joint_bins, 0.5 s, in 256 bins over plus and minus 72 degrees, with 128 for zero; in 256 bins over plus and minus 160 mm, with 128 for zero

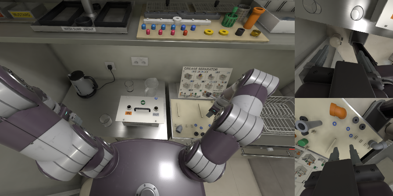R joints 37 39 30 85 0 27 97, 388 -436 160, -1 1 -100, -72 70 1, 36. L joints 54 -5 20 125 1 40 -54, 219 399 358, 1 0 -100, 0 -100 0, 94. Torso joints 940. Base. Camera 12 1 904, 55 2 -83, 3 -100 0

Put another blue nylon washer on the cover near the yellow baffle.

136 135 126 121 128 131 157 98 128 128 128 128 128 128 128 255 128 128 128 128
